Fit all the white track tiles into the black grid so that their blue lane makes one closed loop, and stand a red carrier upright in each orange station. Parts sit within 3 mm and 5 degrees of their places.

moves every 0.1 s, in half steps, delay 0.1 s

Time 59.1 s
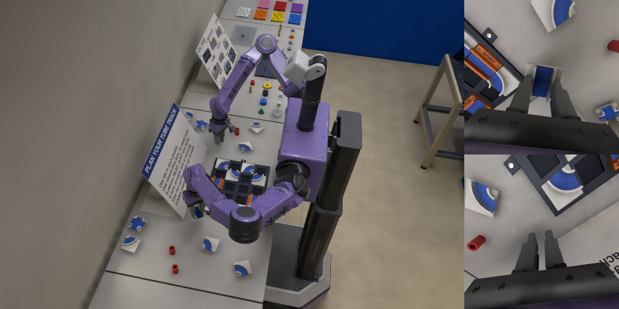C547 R495839594500600499441499419015e548749650 L480839493500600500410499457033e518757423

R420510610502486500500e505538524 L542506569502538500500
R408512600502486500500e485534507 L538508570502538500500
R397514588502486500500e466534492 L535510573500540500500
R387516576502486500500e451534479 L531512573500540500500
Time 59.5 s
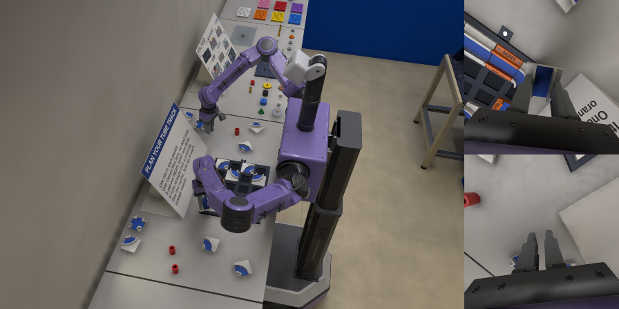C547 R480841612500600499448499415015e547755653 L487840505500600500402499479033e512753431

R380518563502486500500e436538466 L527512576500540500500
R378522551500486502500e428544455 L525514575502538500500
R379522538500486502500e426548445 L520514571502538500500
R393522527500486502500e432550444 L516516562502536500500
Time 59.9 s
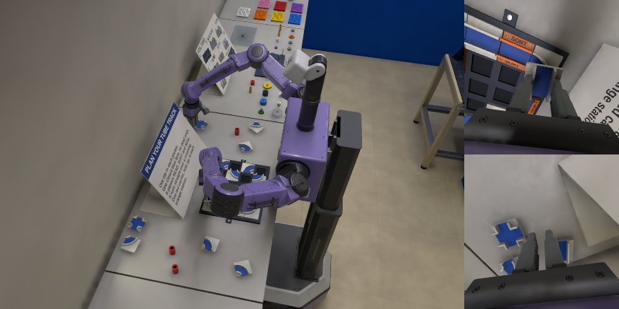C547 R460844621501600499455500411015e535762646 L491842518500600500400500502033e504752443

R412520518502488502500 L512518551502532500500
R439518510502490502500 L509514535502524500500
R466510505 L506510519
L504502507500506500500
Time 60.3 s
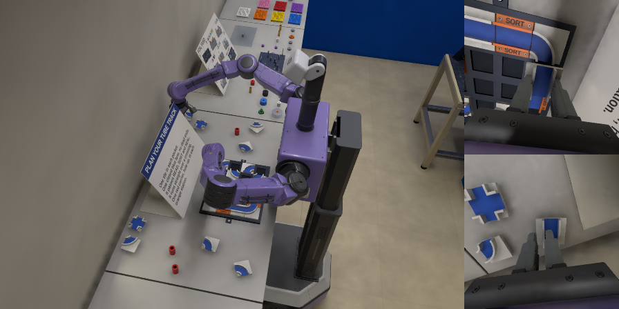C547 R448847624501600500461500408015e527769638 L493845525500600500402500518033e500753450

L500500502
hold
hold
R498514498 L500506498
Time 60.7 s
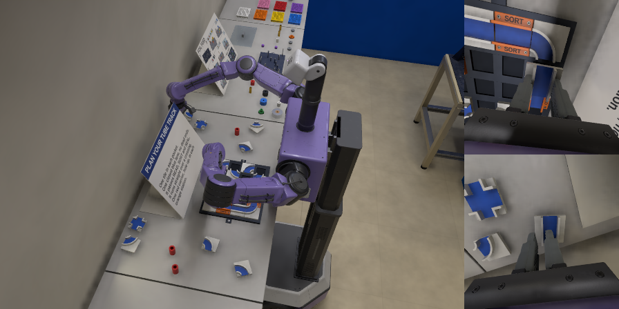C547 R448847624501600500461500408015e527769638 L493845525500600500402500519033e500753450

R498524498498502502500 L500510498
R500534498 L500520498
R500532500 L500526500
R502528500 L500530500
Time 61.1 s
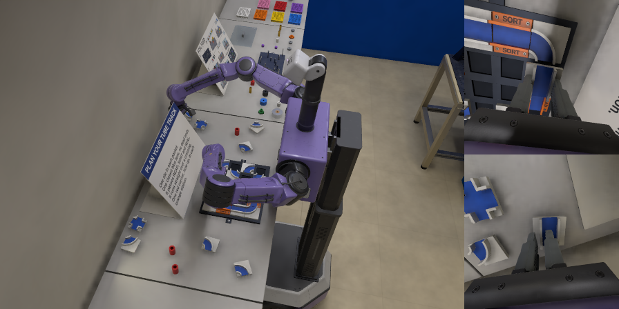C547 R447852624500600499460499408015e526771638 L493848525500600500402500519033e499754451

R500522500 L500528500
L500524500e492518502
R500506500 L500520500
L500514500
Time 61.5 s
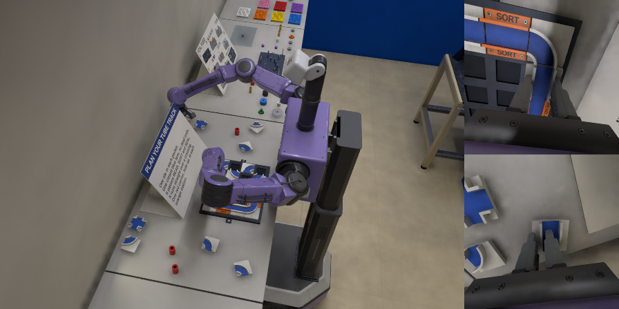C547 R447855624500600500460499408015e526772637 L493852525500600500402500519033e498757452

hold
hold
R500500500500500500484
hold
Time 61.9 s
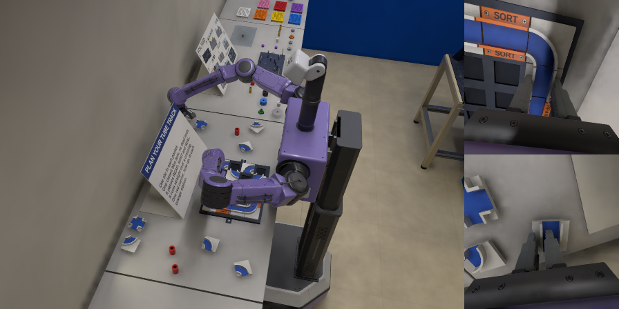C547 R447855624500600500460499408003e526772637 L493853525500600500402500519033e498758452

hold
hold
hold
hold
L502502500500500500510
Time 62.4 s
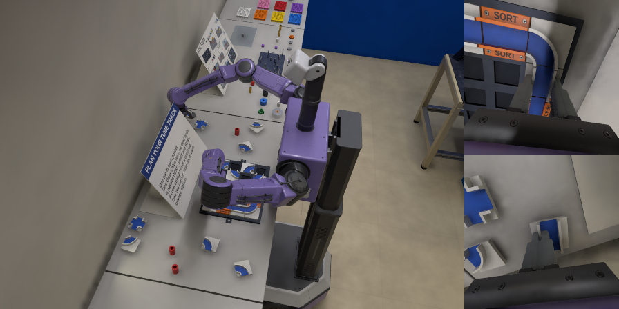C547 R447855624499600500460499408003e526772637 L493853525500600500402500519033e498758452

L502502500500500500507
hold
hold
R500482500 L500482500
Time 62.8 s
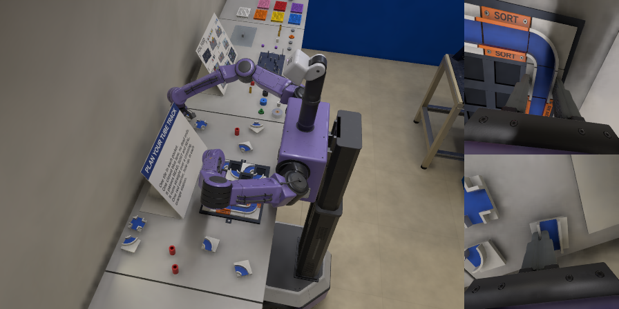C547 R447855624500600500460499408003e526772637 L493853525500600500402500519040e498758452

R500450500 L500450500
R510432500500506500500e517464515 L496434491500502500500
R530440498500514500500e528460527 L493442473500504500500
R558460495500526500500e543456540 L485462446500508500478
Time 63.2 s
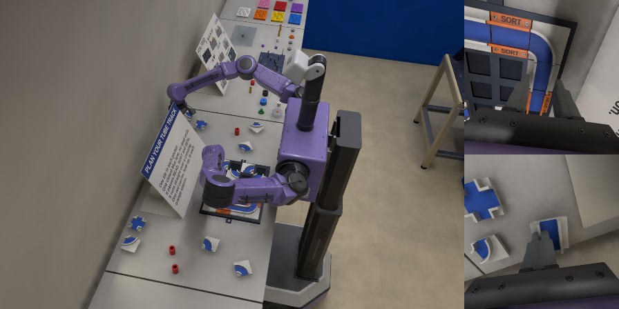C547 R449846624499600500458499409003e528767640 L492845524500600500402500520040e501753448

R582474490500536500500e557452550 L477476423500512500500
R601478484500542498500e570448553 L466480403500514500500
R618478477500544498500e576450552 L458482390498514500500
R624478469500544498500e576452546 L449482386498514500500
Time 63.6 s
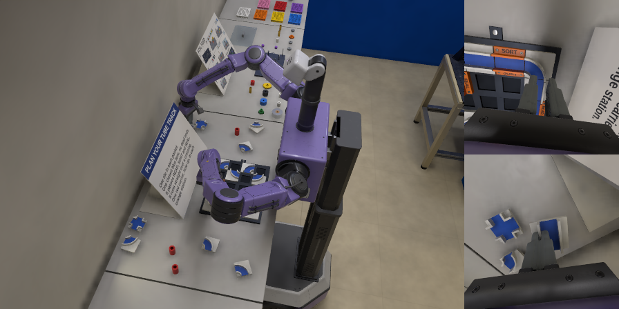C547 R464842622499600500439499421003e539758648 L487841509500600501404499527018e509756433

R625482461500544498500e575456538 L441488387498514500500
R620488450499544496500e564460526 L432490391498514500500
R614492437497544496500e551462512 L422496397498514500500
R605494422500544498500e535460499 L413496403498514500500
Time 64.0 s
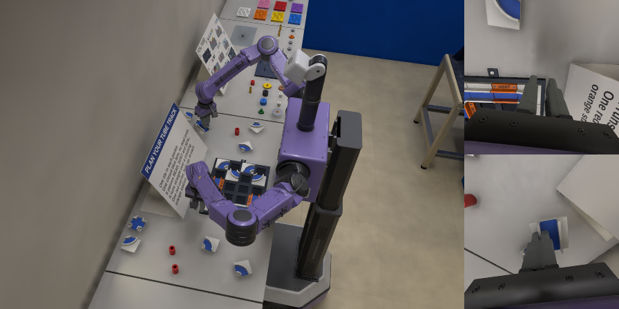C547 R485839614499600500420499440003e551751654 L476839490500600501406500535018e519763420

R594496410500544498500 L407500410498514500500
R580500400500544498500 L400504418498514500500
R566504391498544498500e471452449 L393508425498514500500
R550506382498544498500e456454433 L385510435498514500500
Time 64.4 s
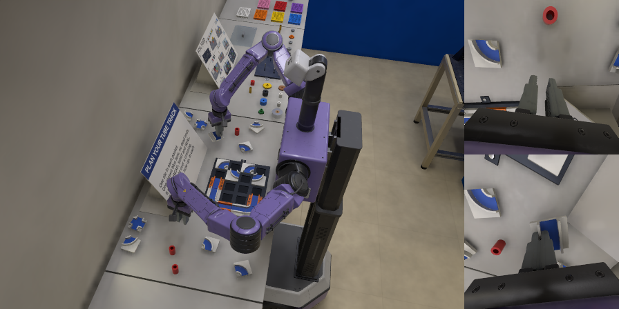C547 R499839597499600500407499462003e552743649 L460839476500600500410500543018e519765419

R537508377498544498500 L381512446498514500500
R523512371498544498500e439444379 L377516455498514502500
R511514369498544500500e443436346 L375520464500514502500
R501518371498544500500e455436323 L376522474500514502500
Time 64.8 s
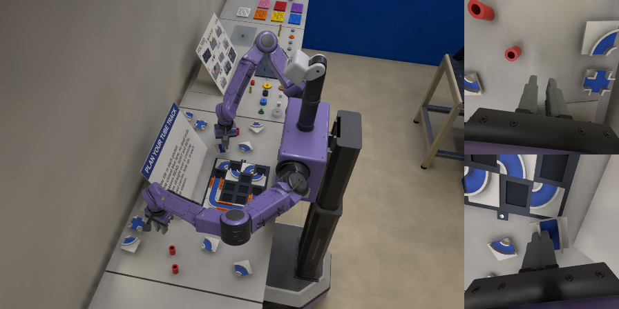C547 R504841576500600500401500487003e542733630 L440841467501600500413501550018e510766428

R494520377498544500500e470450320 L380524481500514502500
R489522394498542500500e482470336 L394524488499514504500
R487520415498538500500e492486367 L413524495499512504500
R488516441498528502500e496496409 L441520500499510504500
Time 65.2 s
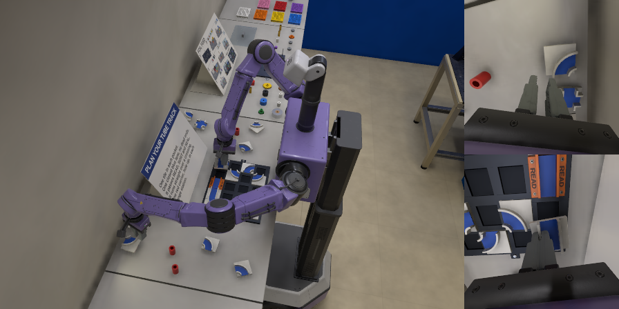C547 R503844557500600500401500512003e537727602 L421846464501600500418501557018e499771441

Re499500451
hold
R500500498
L498500502
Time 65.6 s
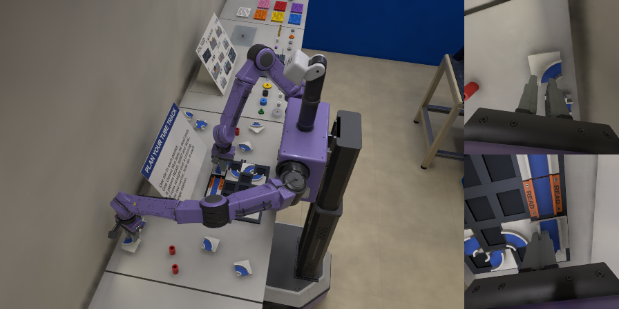C547 R502845553499600500402499519003e537726596 L417847464500600500419500559018e497773445

hold
hold
hold
R502504500500502500500 L502512498500512500500
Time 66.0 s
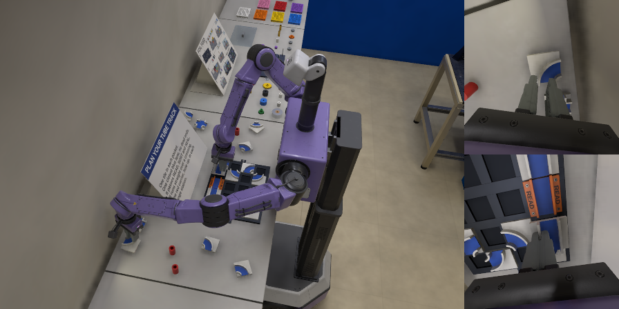C547 R502845553499600500402499519003e537727596 L417847464500600500419500559018e497773445

R502510502e501502485 L501524496500522500500
R500520502e497504476 L501534496500520500500
R500526500e495508473 L500534498
R500528498e493510473 L500528500500504500500
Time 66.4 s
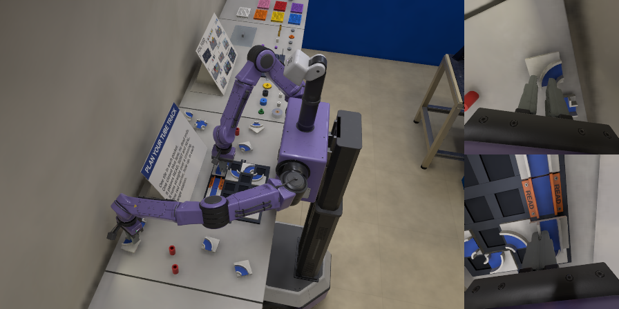C547 R502848553499600500402500520003e537727593 L417852464500600500425500567018e496775445

R500528500e493510473 L500522500
R500524502500500500500e493510475 L500512500
R500520502e495508476
R500514500e497506484
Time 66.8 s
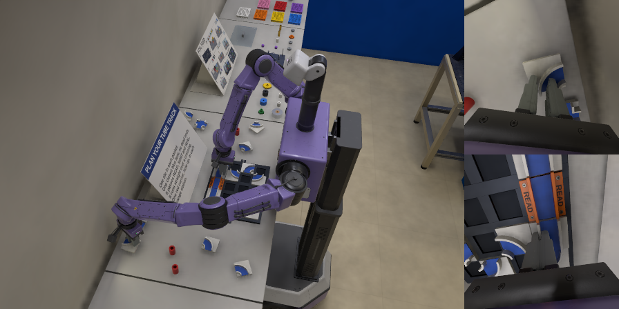C547 R502853553500600500402500520003e536729588 L417855464500600500426500567018e496777446

Re498504492
hold
L500500500500500500482
hold
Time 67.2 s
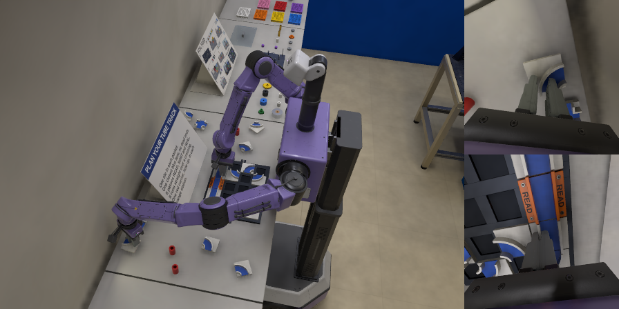C547 R502853553500600500402500520003e536729587 L417855464500600500426500567006e496777446

L500500500
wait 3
R500502500500500498512
hold
hold
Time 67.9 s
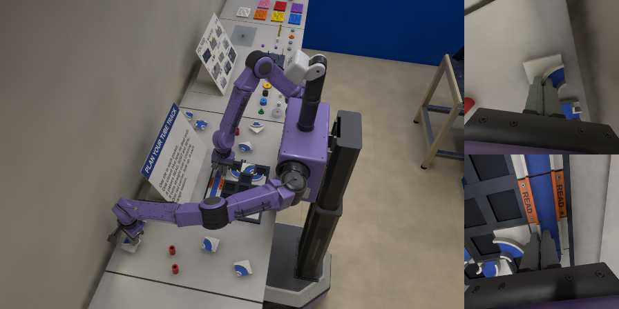C547 R502854553500600500402500520015e535729588 L417855464500600500426500567006e496777446

hold
R502480500 L500482500
R502450500 L500450500
R502434508500496502500 L510434500500494500500
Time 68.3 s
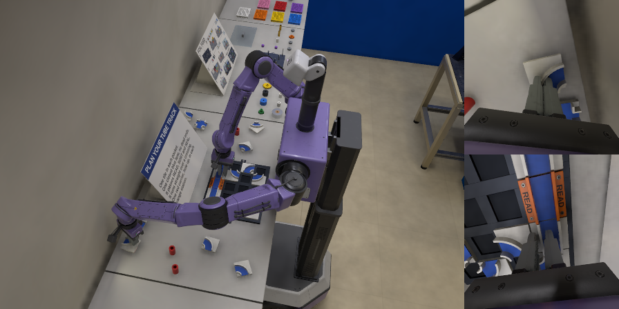C547 R502851553501600500402501520015e537728589 L417852464500600500426500567006e496775445

R500446522500490502500 L531442500500486500500e525468460
R500466541500484500500 L560462502500476500500
R498480560500480498500 L584474504500468498500
R492484575500476498500 L604478510500464498500
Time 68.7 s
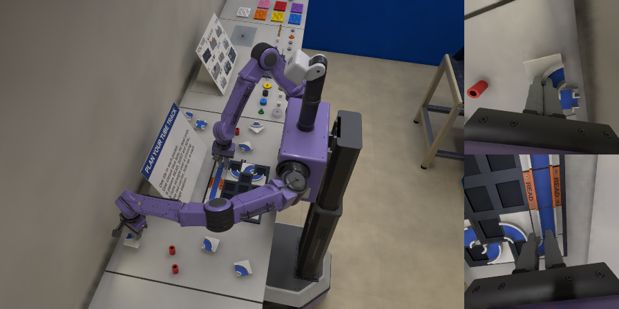C547 R502843559500600500401500512015e541724596 L425844464499600500419499558006e502769436

R493486587500476500500e514494579 L620482519502462498500
R490486592500474500500e514498583 L629484532502460498500
R490488594500474500500e516502582 L631486541502460498500
R484488593500474500500e518506580 L624488551500460498500
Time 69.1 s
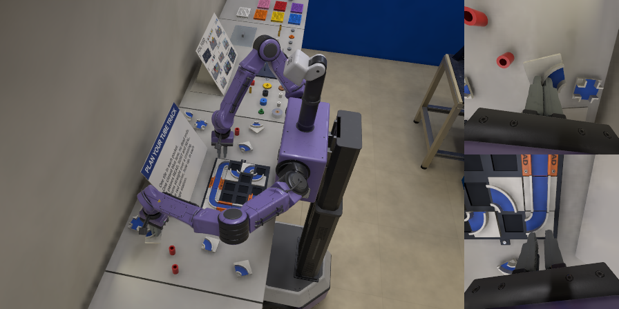C547 R500840574500600500400500497015e543723610 L446841468499600500407499538006e514765424

R482492593500476500500e519510576 L618490560500460498500e542498467
R478492592502476500500e519516574 L614490571500460498500e527496480
R476494593502476500500 L610492580501462496500e513492493
R471496589502474500500 L603492588502462498500
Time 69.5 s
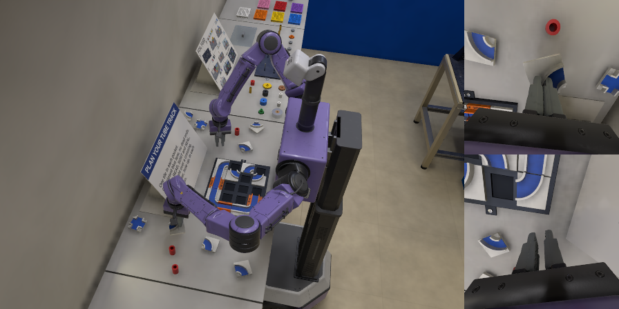C547 R497839590500600500402500482015e547726624 L466839480499600500401499515006e521764419

R467498590500474502500 L596496593502462498500
R465500589500474500500 L591498598500460498500
R462500587500476500500 L586498603500460498500e460454553
R460502585502476500500 L581498608500460498500e450450569
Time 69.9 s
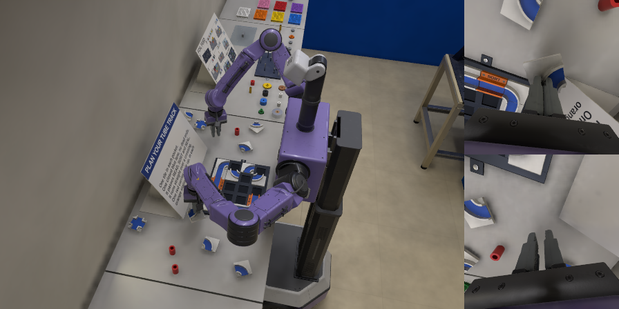C547 R491839605500600499406500467015e549730634 L481838496499600500400499492006e517758424

R456504584502476502500 L576500613502460498500
R453506583502474502500e496540544 L570502615502460498500
R450508579500474500500e494544540 L566504617502460500500
R448508578500474500500e489546535 L563506620502460500500
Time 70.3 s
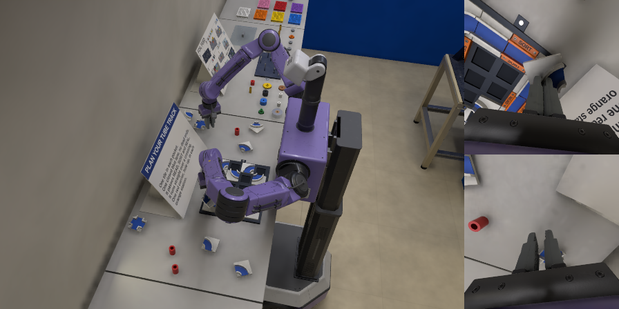C547 R483840619500600500412500453015e548737642 L493839515500600499405500469006e508748440

R446510576500476500500e485546525 L559508623502462500500
R443510574500476502500e480546520 L555508626502462500500
R441514573502476502500e474548515 L552510626502462500500
R439514571502474502500 L550512629502460500500
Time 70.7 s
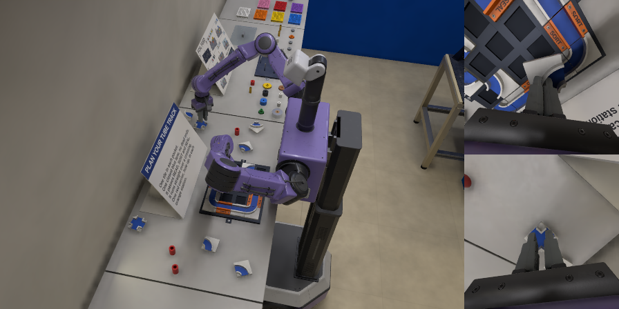C547 R473841632500600499420500440015e545745646 L503840536500600499414499448006e502742464

R436516568500474500500 L546514630502460500500e495492642
R435518564500474500500 L543514626502460500500e504500634
R436520560500476502500 L538514621504460499500e512508622
R443520550500476502500 L534516608504462499500e517510607
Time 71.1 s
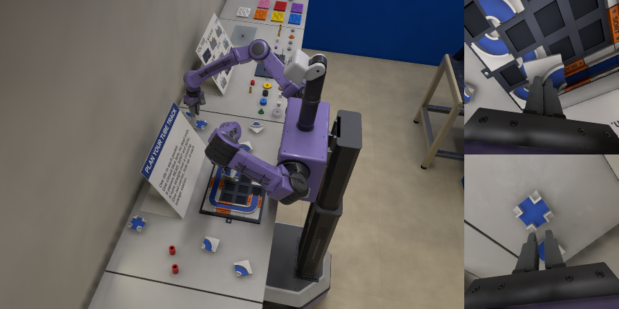C547 R463845644501600500430500429015e539755646 L510842557500600499429499430006e502741488

R452518538500480502500 L528516588502466500500
R468514525500484502500 L520514561502476500500
R482508512 L511510535502486500500
hold
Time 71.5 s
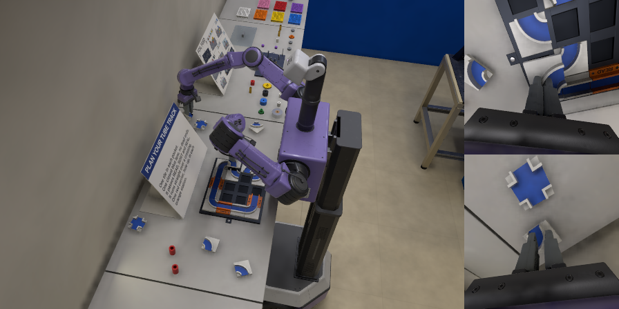C547 R456847650500600499438500422015e534761644 L514845569500600499441500419006e505743500

L500500502
hold
hold
R498512498 L500504500
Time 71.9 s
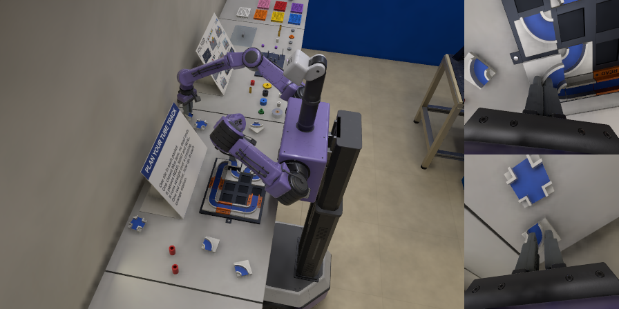C547 R456847649500600500438500422015e534761644 L514845569500600500442500419006e505743500

R497524496500498500500 L500512498
R497532496 L500522498
R497530496 L500528498
R500526498502500500500 L502530500
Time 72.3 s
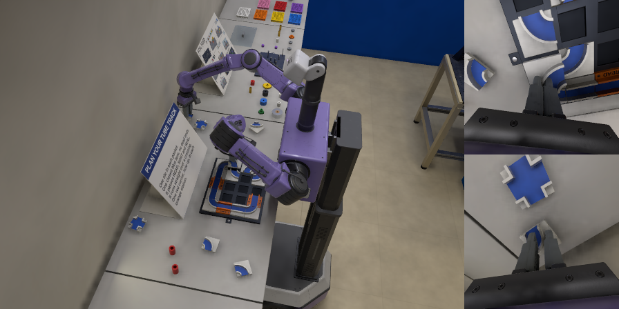C547 R455852649500600500438500421015e532764644 L514848569500600500442500419006e505744502

R500522500 L502528500
L500524500
L500520500e495514505
L500512500
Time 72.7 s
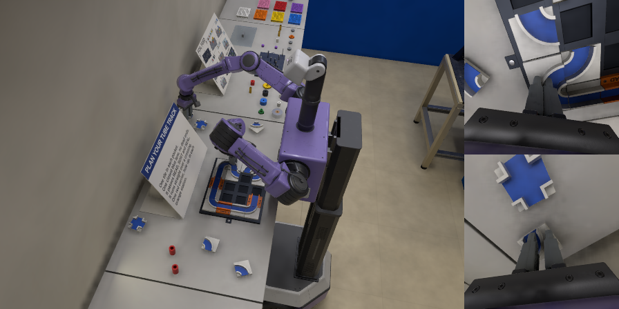C547 R455855649500600500438500421015e532765643 L514853569500600500442500419006e504746503

hold
L500500500
R502500500500500500485
hold
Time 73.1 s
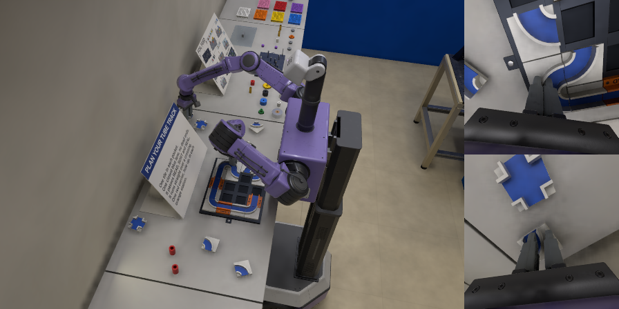C547 R455855649500600500438500421006e532765643 L514853569500600500442500419006e504747503

R500500500
hold
hold
hold
L500500500500500500510
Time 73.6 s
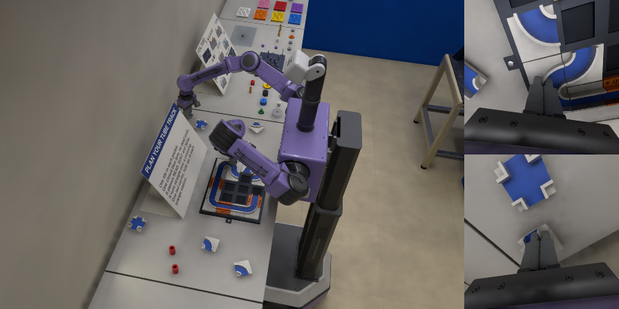C547 R455855649500600500438500421005e532765643 L514853569500600500442500419006e504747503

hold
hold
hold
R500482500 L500482500
R500450500 L500452500
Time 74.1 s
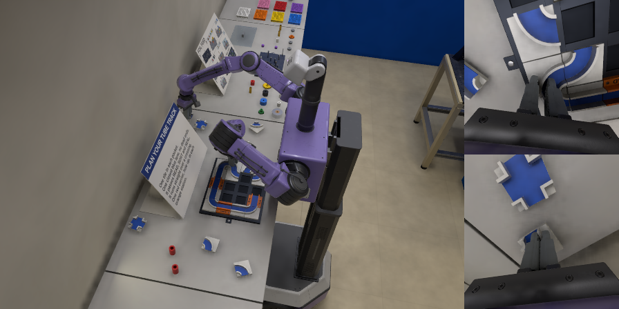C547 R455854649500600500438501421005e532765643 L514853569500600500442500419016e504747503

R509434492 L498436488500498500500
R524442479 L493446467e501468453
R531468471e531470520 L492468461500496500500e497478456
R520486480e527494523 L492488471
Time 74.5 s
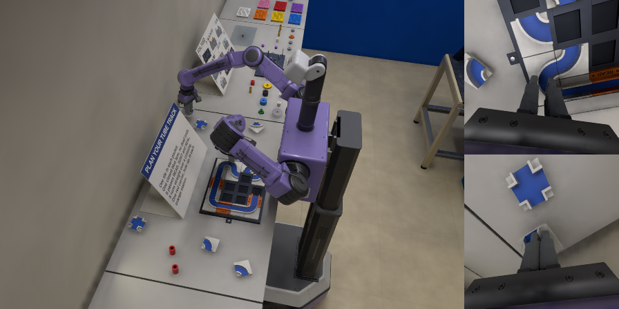C547 R458845647500600501438500421005e536758645 L513844565500600500443500418016e505741497

Re516514521
R514498489 L494498481500500500527
R540492466e533486524 L486492448500498500500
R567482436500498500500e551468529 L475486407500496500500
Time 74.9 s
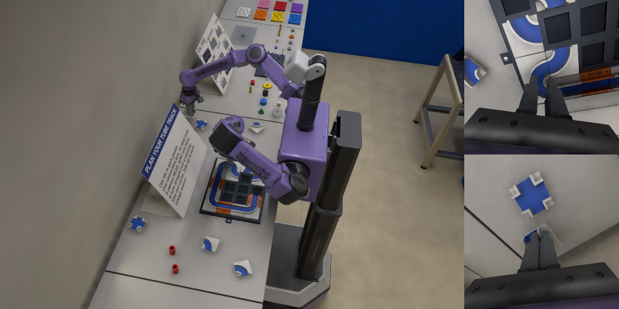C547 R461844644500600500438500421005e539758648 L512843561500600500443500418043e504739492

R587478413 L468482380500494500500
R593478402 L464484369498494500500e503482373
R592484398 L457486366498492500500e510490365
R590488397 L453488367e517500362
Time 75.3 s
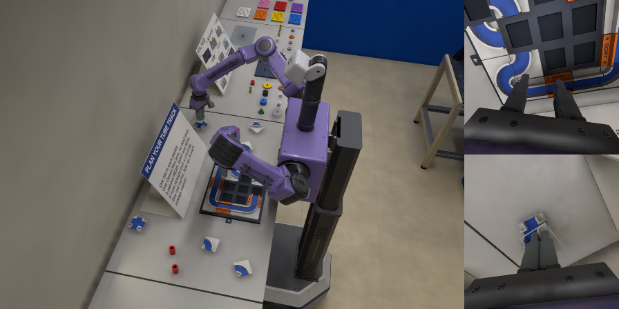C547 R476841629499600501439500421005e549751652 L506840540500600501446500416043e505736472

R585490391498498498500 L451492367498494500500e528506364
R582490388 L451494367498494500500e537514366
R575490383 L448494370498492500500e544522371
R570492382 L444496372e547532377
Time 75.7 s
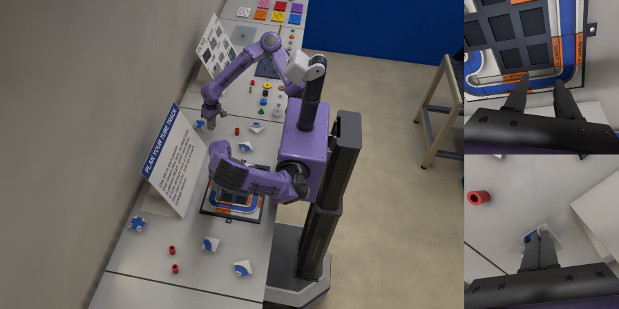C547 R490839610499600500440500420005e552744650 L497839518500600501450501414043e510738448

R564496379 L438498374498494498500e551538386
R559498376500498498500 L433502377498494498500e551544398
R554500373 L425504378498492500500e548546415
R550500372 L418504384e541546431
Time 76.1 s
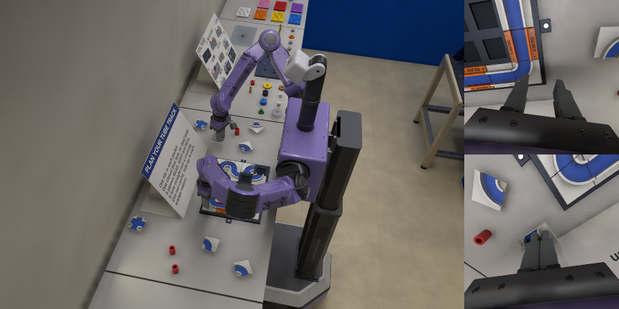C547 R500839589500600501440501420005e547738641 L486839497500600501453501412043e519746429

R543504369 L409506390498494500500e529542449
R537504368 L401508399498494500500e511536471
R532508365 L389510412496492501500e491526494
R526508364498498500500 L380512428496492501500
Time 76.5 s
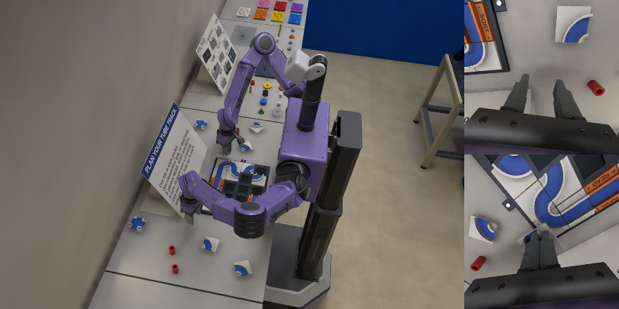C547 R507839567500600501440501420005e538733625 L470840479500600501456501410043e522753422

R522512363 L370512450
R514512363e457508386 L364514472498494500500
R509514362e459520388 L361516499498494502500
R506516364e464528391 L363518521500492502500
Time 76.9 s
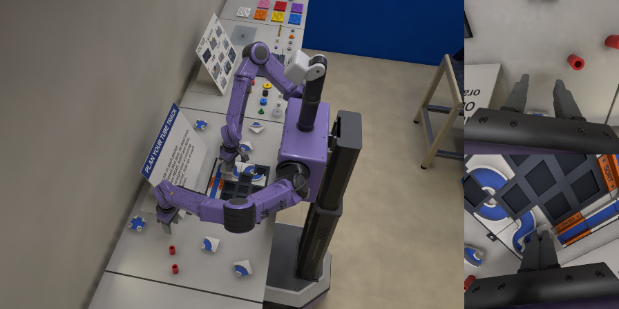C547 R510841544500600501441501419005e531734605 L448842473501600500460501408043e512754431

R501516371498498500500e468538400 L374520541
R497516384e473542414 L391520548501494504500
R497518405 L416520547501494504500
R497516431 L442516538
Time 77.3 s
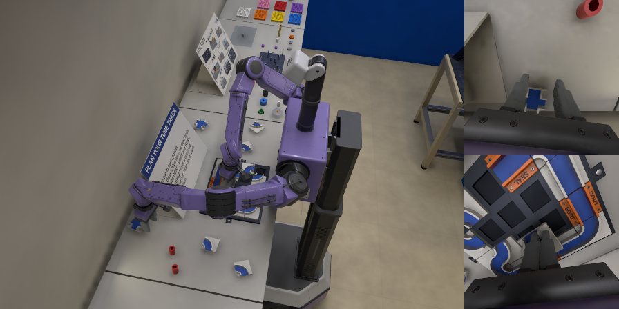C547 R510844524500600501442501419005e526740589 L428846480501600500463501407043e499760447

R498510462 L468508525
L486502513
hold
hold
